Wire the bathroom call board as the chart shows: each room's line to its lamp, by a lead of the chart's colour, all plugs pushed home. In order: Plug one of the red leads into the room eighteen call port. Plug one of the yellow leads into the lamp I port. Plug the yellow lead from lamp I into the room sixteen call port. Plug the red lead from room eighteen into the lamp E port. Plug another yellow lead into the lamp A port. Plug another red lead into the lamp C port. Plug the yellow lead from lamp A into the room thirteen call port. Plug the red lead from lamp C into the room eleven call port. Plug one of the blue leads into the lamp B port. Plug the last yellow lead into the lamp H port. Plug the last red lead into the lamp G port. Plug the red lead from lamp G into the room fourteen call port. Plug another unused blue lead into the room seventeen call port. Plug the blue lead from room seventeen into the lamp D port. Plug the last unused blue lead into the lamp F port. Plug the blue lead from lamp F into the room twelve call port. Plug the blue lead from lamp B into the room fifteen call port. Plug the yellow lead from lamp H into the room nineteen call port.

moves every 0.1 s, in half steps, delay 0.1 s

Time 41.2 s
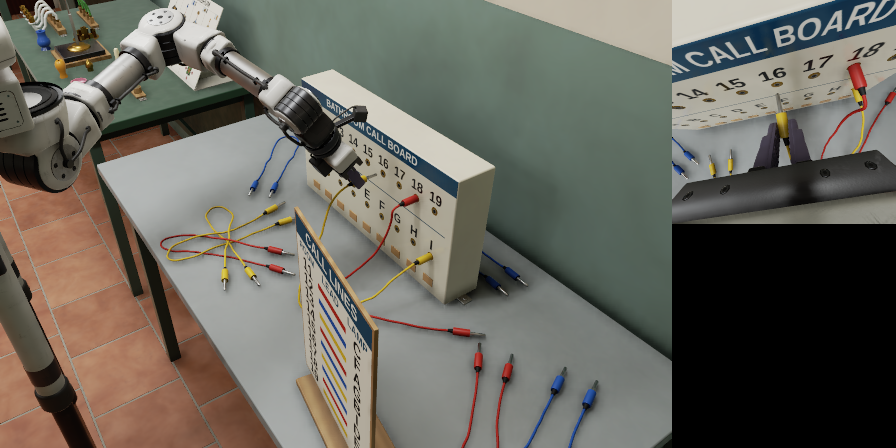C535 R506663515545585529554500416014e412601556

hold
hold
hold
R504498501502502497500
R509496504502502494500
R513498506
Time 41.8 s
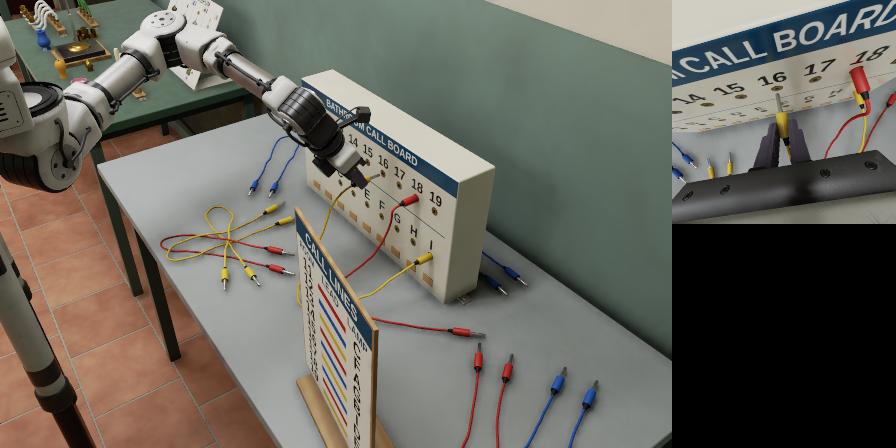C535 R507664516546584529554500416014e412601556

R517500511
R519500511
R520498514
R518498510
R519498511
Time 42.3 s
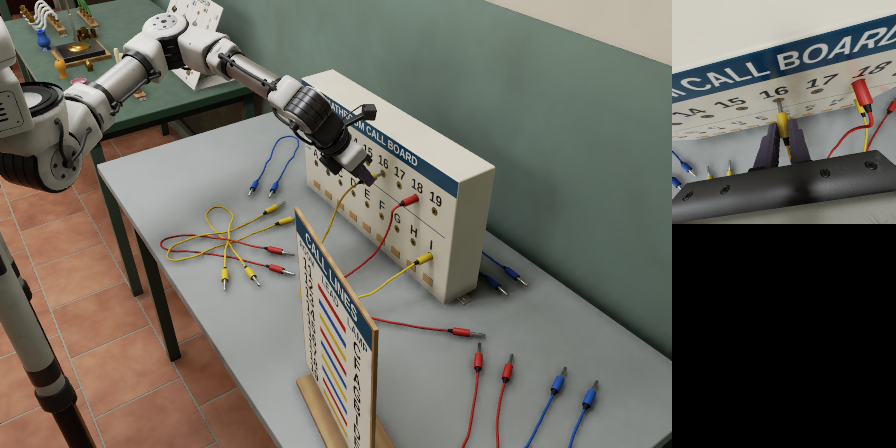C535 R511664518547584529553499416014e413603556

R518498510
R517498511
R521498512e505496496
R524498514
R526498515
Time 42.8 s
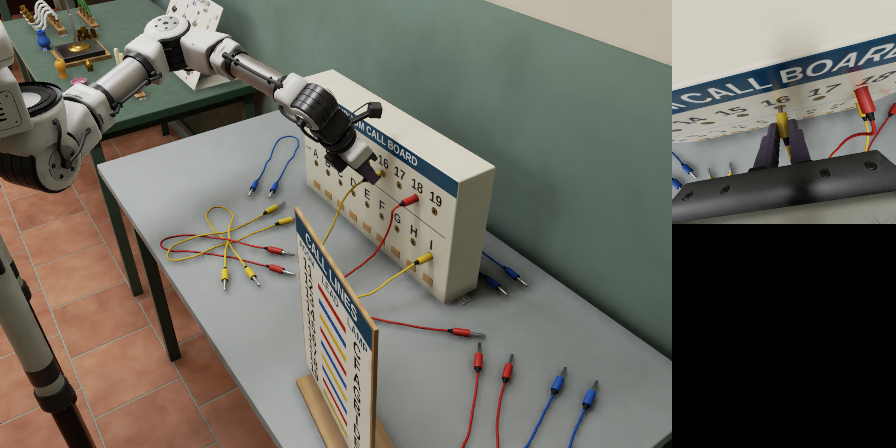C535 R514664520546584529554500416014e414603555

R521498512
R518498510
R519498511
R513498509
R508498506
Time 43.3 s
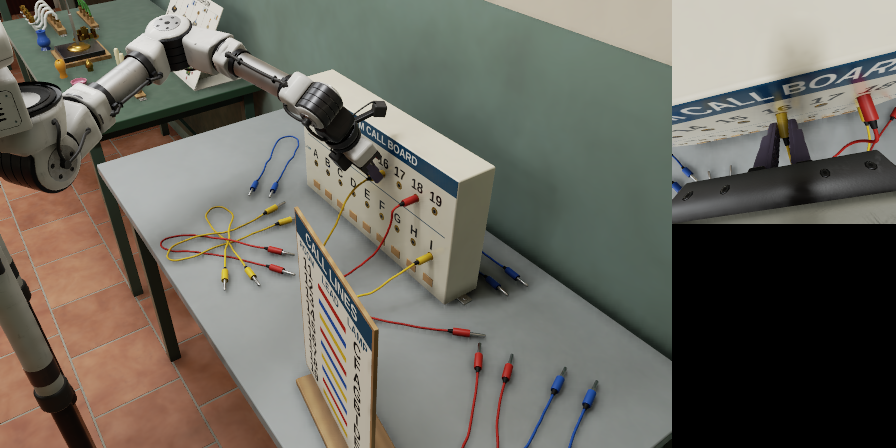C535 R515664521546584529554500416014e415603555

R507498505
hold
hold
R500500500500500500500
hold
hold
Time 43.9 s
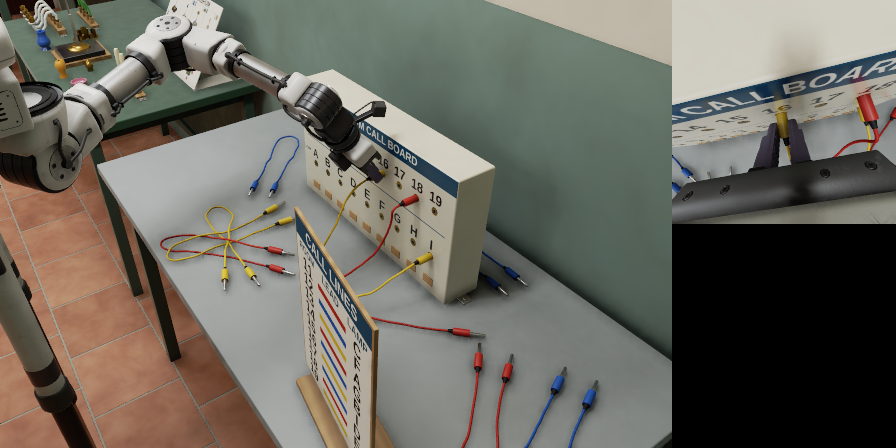C535 R515664521546584529554500416014e415603555

hold
R500500500500500500518
hold
hold
hold
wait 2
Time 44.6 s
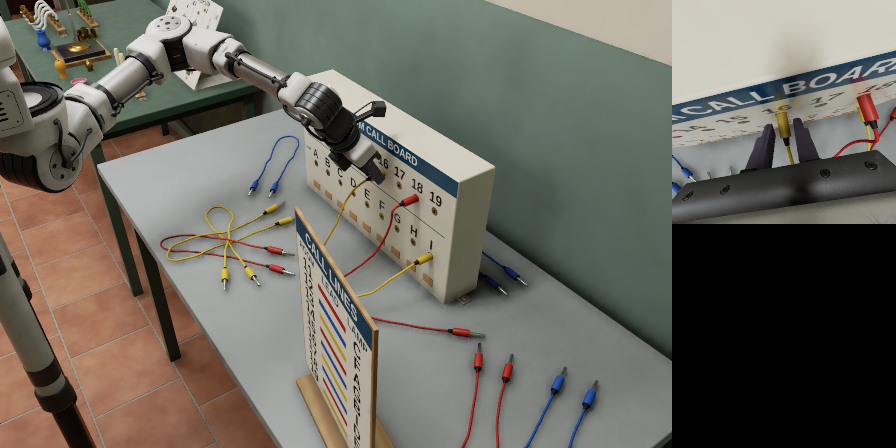C535 R515664521546584529554500416032e415603555

R497494498501500498500
R491476489502502497500
R486454474502504497477
R488434450501508498500e502460487
R500428425502516501500e520458475
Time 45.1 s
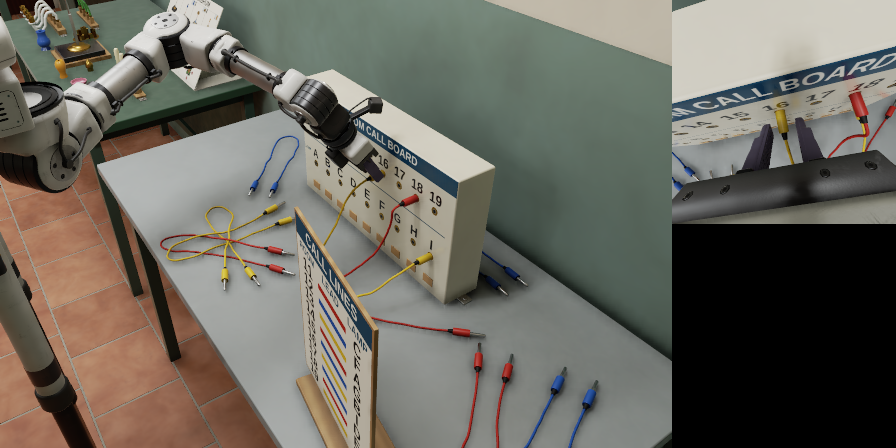C535 R513659518548583529553500415032e414601555

R525440406502522501500e542468463
R546464393500526500500e562490455
R557492389500528500500e570504451
R557514389500530500500e571516449
R556532393500532500500e569528448
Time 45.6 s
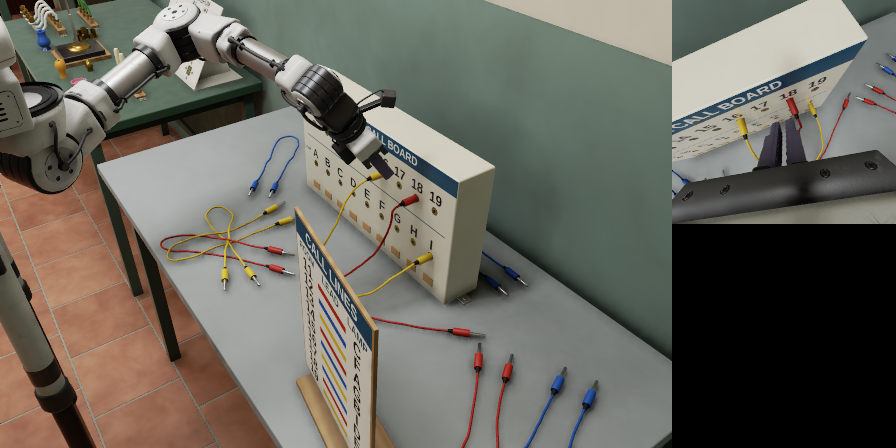C535 R521648492553583519533501406008e428596543

R556550400500532500500e562536452
R556570410500532500500e558548455
R554584421500532500500e550554459
R549596432500530500500e543560462
R544604443500528500500e539568464
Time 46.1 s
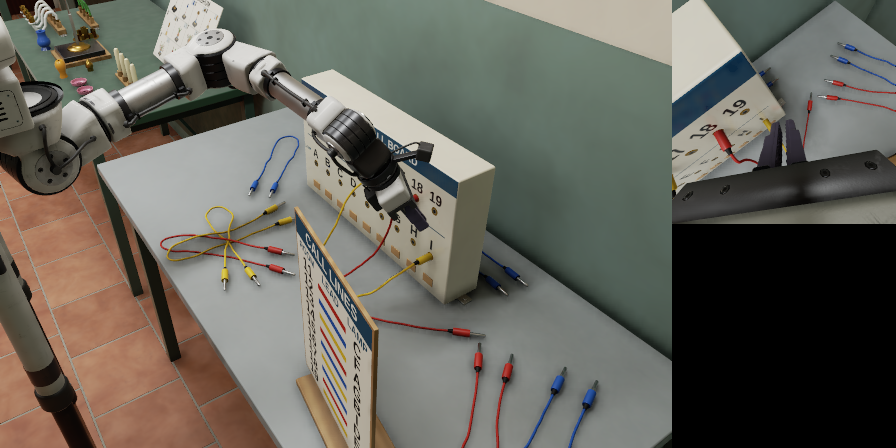C535 R534661471555583506509501400008e440605533

R544610453500528500500e531572468
R548612462500526500500e528574466
R553612476500524500500e523572463
R555606487498522499500e520564463
R548596497498516499500
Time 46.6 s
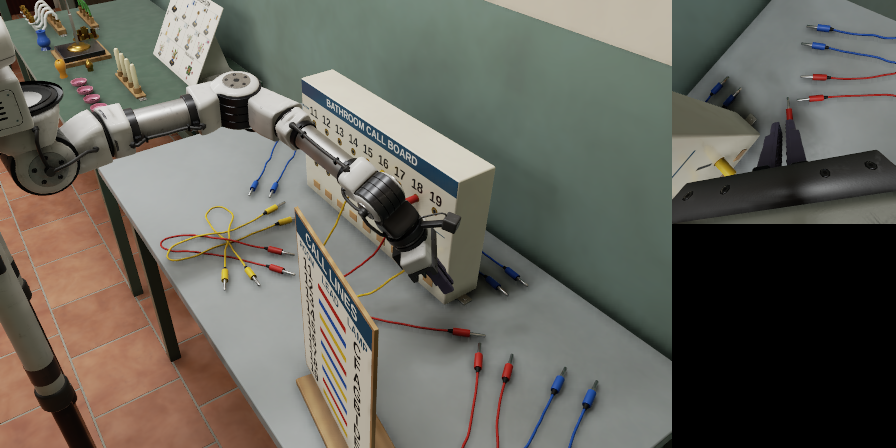C535 R547691459554584492484501401008e450625521

R536580500500510500525
R523560501
R513542502
R504522501
hold
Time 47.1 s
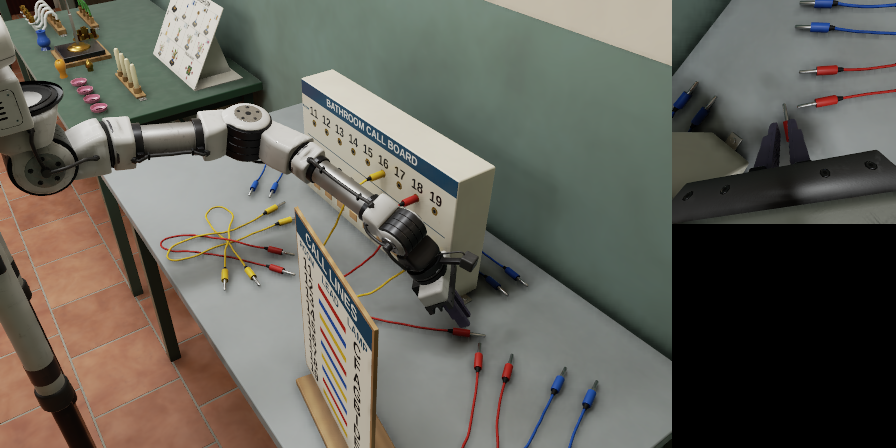C535 R554707458554584489478501403027e452634515

hold
hold
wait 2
R497504501498500499500
R494508498
R489512498497502501500
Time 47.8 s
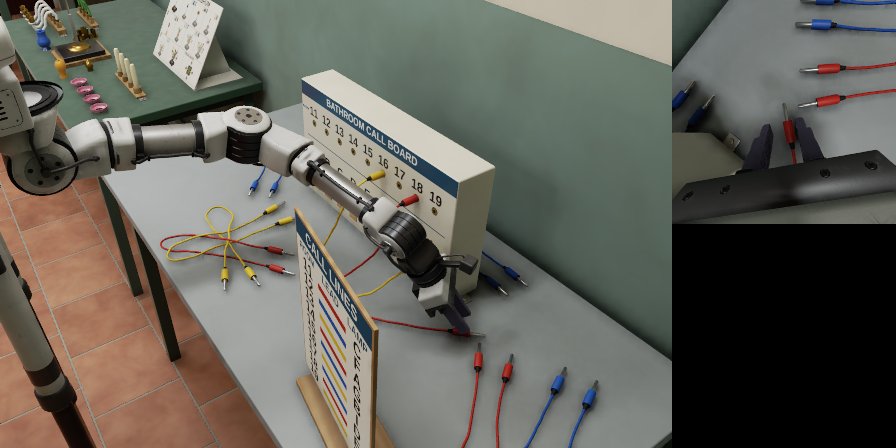C535 R554707458554583489478501402033e452635516

R491514496
R494518498
R498520499e503502495
R500520500e505502493
R501514498e501508496
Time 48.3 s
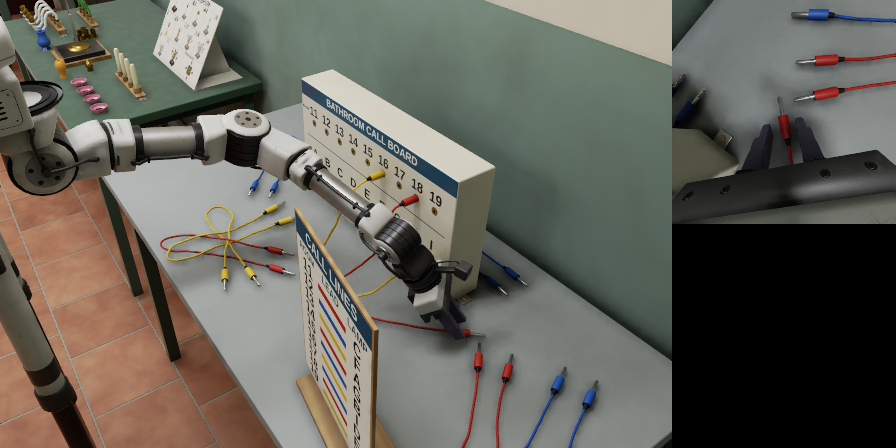C535 R553712458554583487477500403033e451636516

R500510500e498508499
R502506501
hold
hold
R502504501502500501468
hold
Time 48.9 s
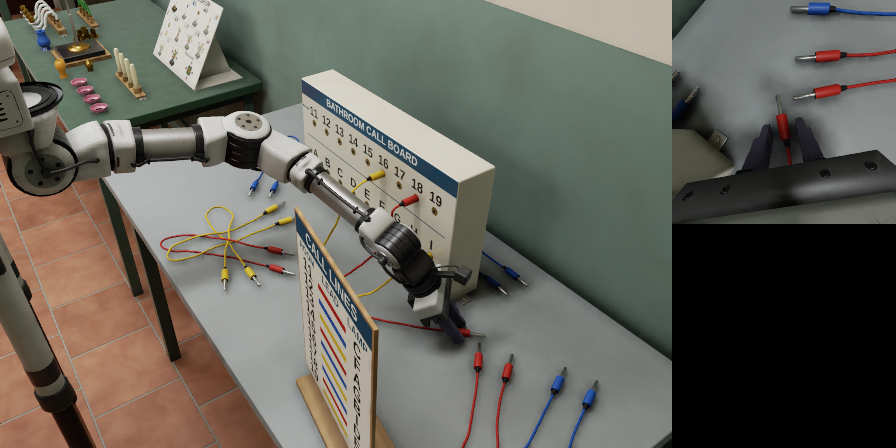C535 R553713458554583487477500403033e451637516

hold
hold
hold
hold
R501504503
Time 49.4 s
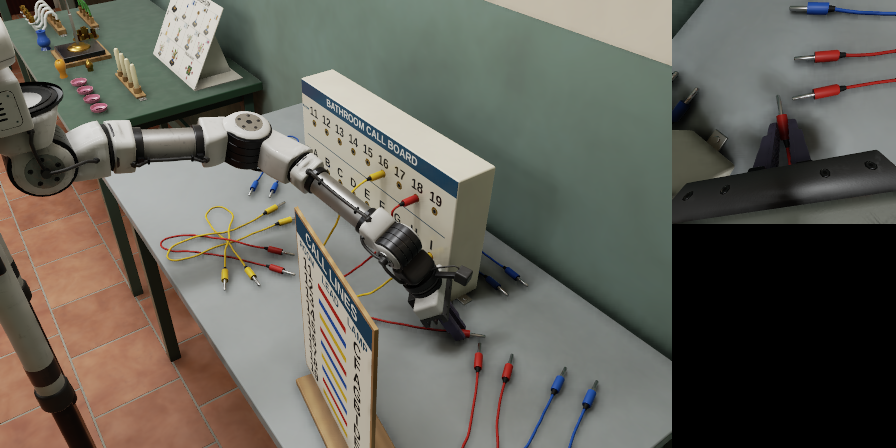C535 R553713458553584487477500403014e452637516

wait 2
R496482502
R492458504501500498500
R489430502
R484420501e491452528
R483418503e494448523
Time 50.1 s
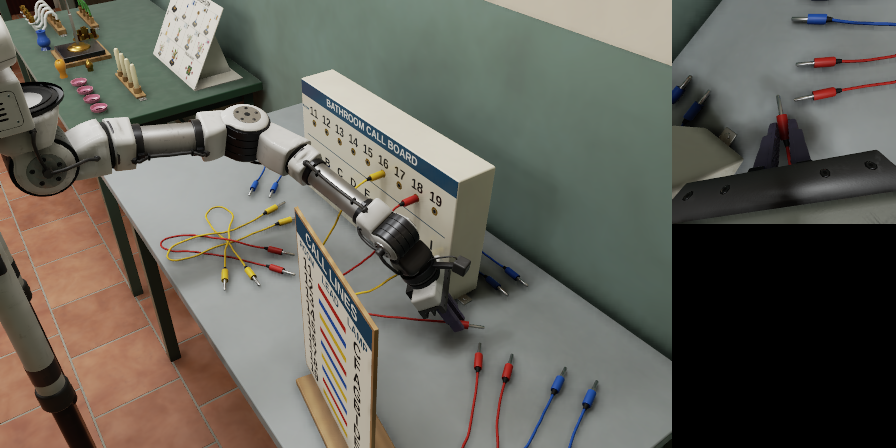C535 R551704458554583488477501403014e450631520

R486426503e491454520
R489442502499500502500e495468518
R492458502e496474509
R494478501e497488505
hold
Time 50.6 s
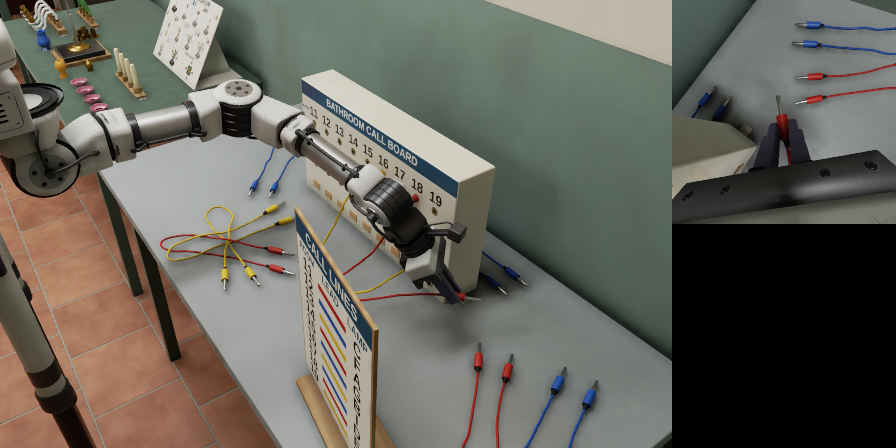C535 R548689459554583487477500403014e449623524

hold
hold
hold
R497476501
R493448503500498500500
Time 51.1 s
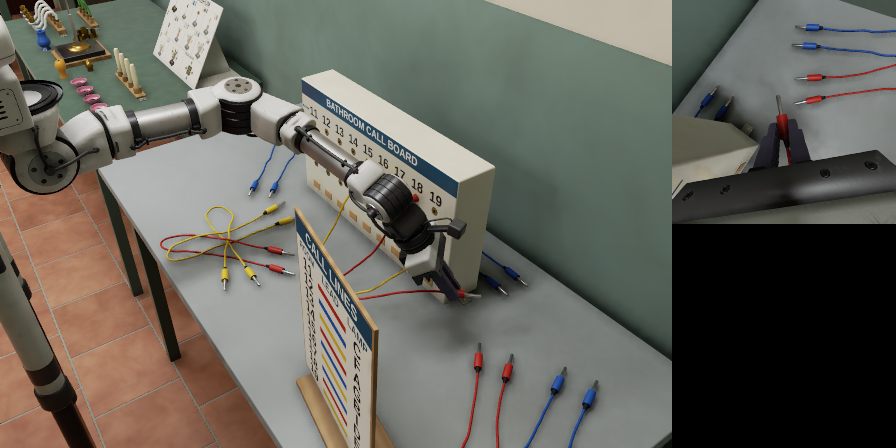C535 R548688459554583487477500403014e449623524

R476418510500494500500e485450521
R455406516500488500500e477438530
R433406527501482498500e462432545
R418416536500476500500e453438551
R408428549500472500500e443438555
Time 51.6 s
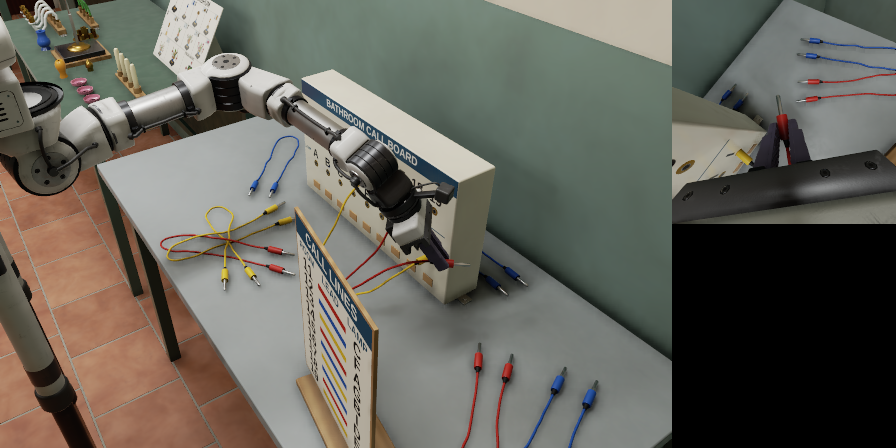C535 R538667463556583493486500401014e441608533

R404438558500472500500e434442557
R404450570500470500500e429452558
R405462578499470502500e426462556
R409476588499470502500e418468556
R411490594502470501500e414476555
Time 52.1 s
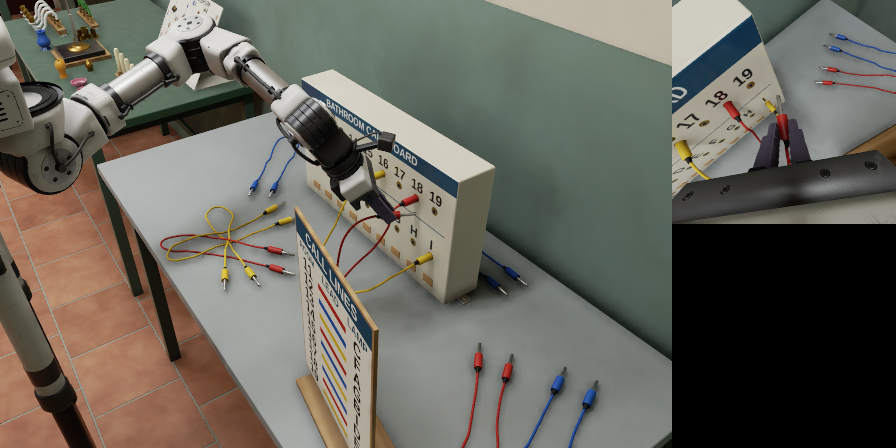C535 R516655477556582505509500400014e427599545

R415502599500470500500e411486553
R420516603500470500500e411496548
R429532604499470502500e415506543
R440550602501470503500e426518537
R460570594502472501500e449532528
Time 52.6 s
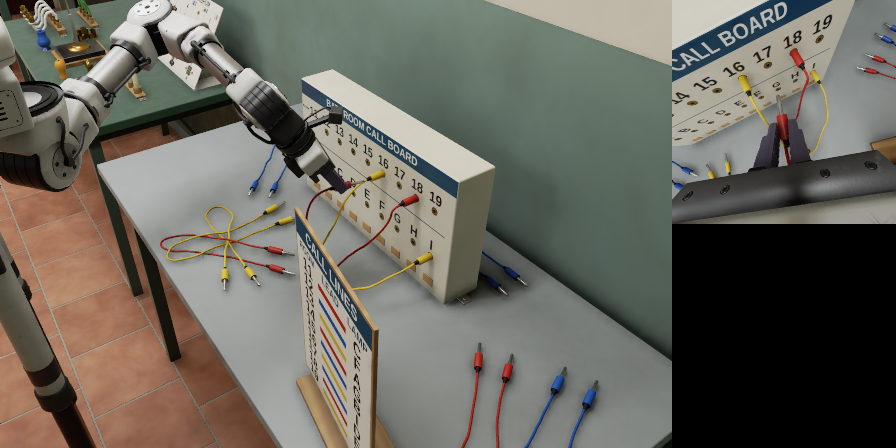C535 R494657504553583520536499407014e402597559

R479590585500476500500e468544522
R503602567500480500500e494554515
R520606555499486502500e510562510
R535596541499490502500e526556501
R540580534
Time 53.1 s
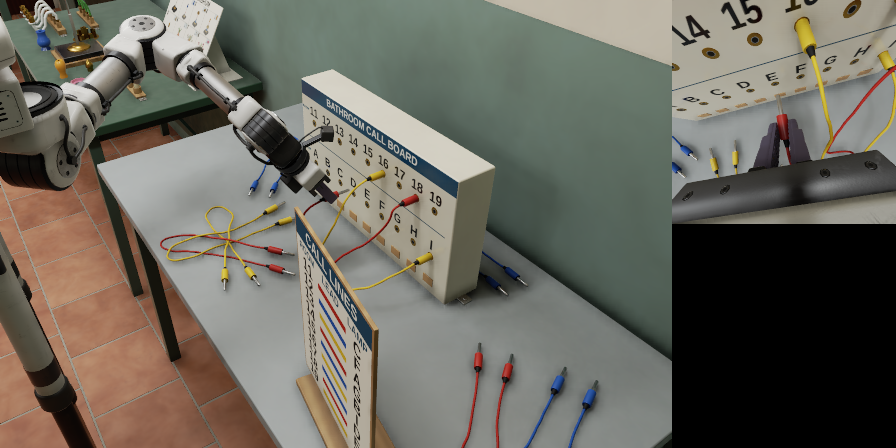C535 R492678521548583528551500414014e399607563

R538554526
R531534519
R518516510
hold
hold
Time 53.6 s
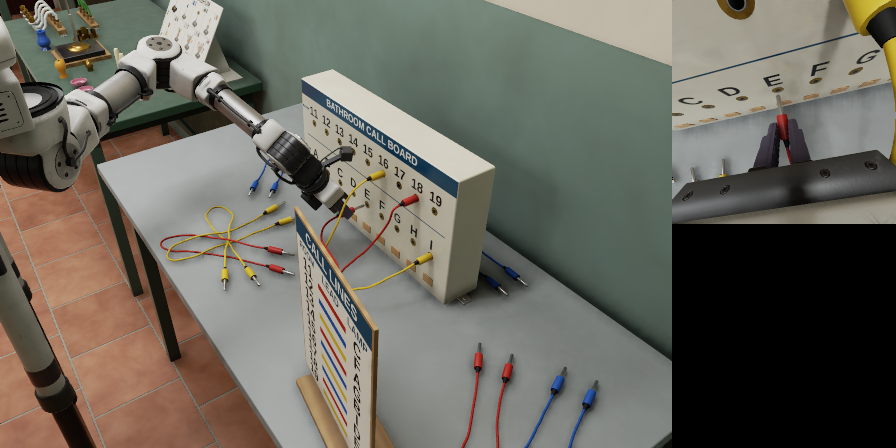C535 R500692527547583529553500415014e404616562

hold
hold
hold
R503498499498498506500
R507498500496498509500
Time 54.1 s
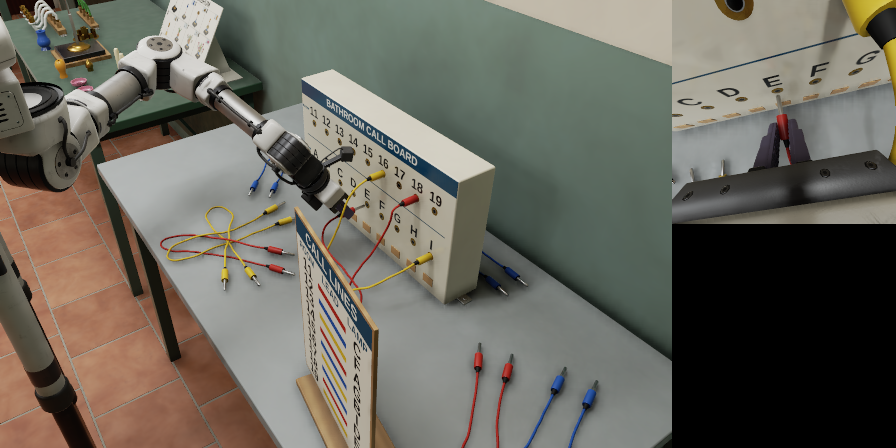C535 R500691527546584529554500416014e404616562

R512498503494498508500
R515500510
R517500511e507496497
R521500512e511494495
R521502512
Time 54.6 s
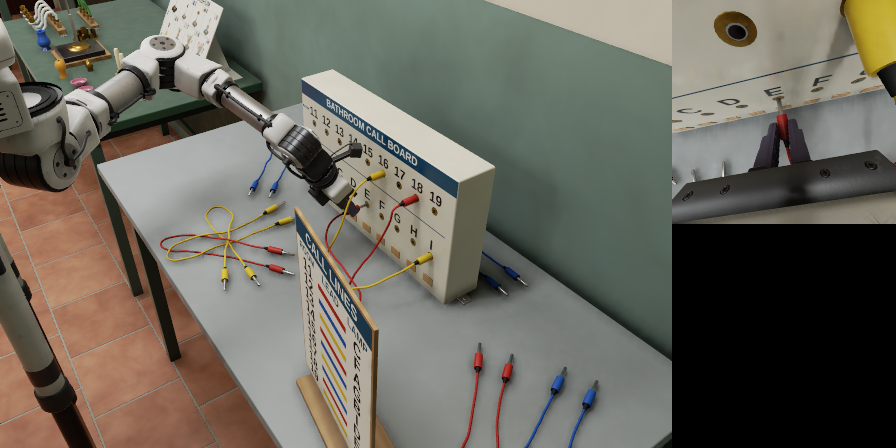C535 R503691529543586527554500416014e406616561

R517500511
R518502512
R519500511
R524500514
R529500518
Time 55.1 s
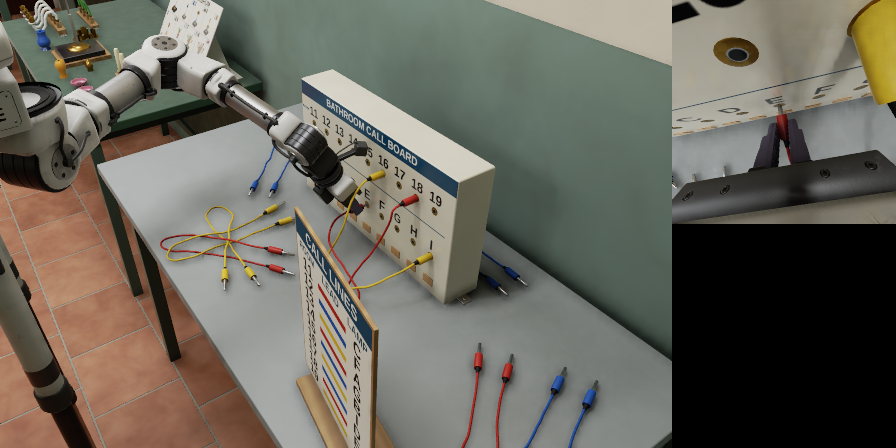C535 R505691530541587527554500416014e407615560

R533500520
R529498518
R523498513
hold
R512498508
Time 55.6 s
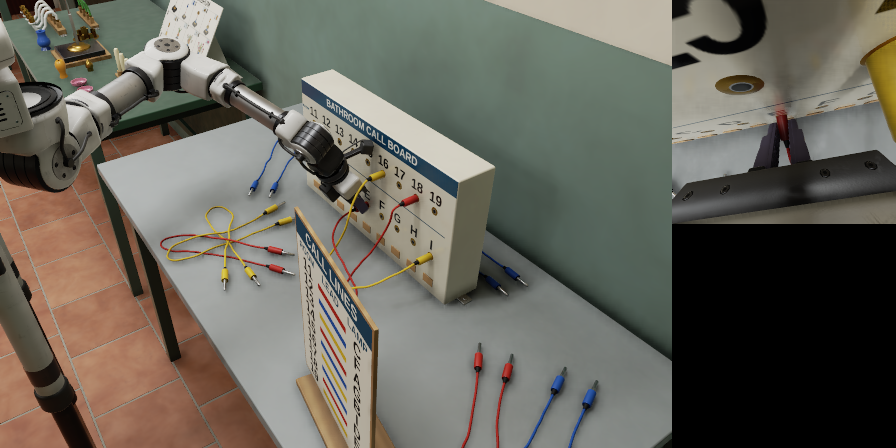C535 R508691532542587527554500416014e408616560

R505498503
hold
hold
R500500500500500500500
hold
hold
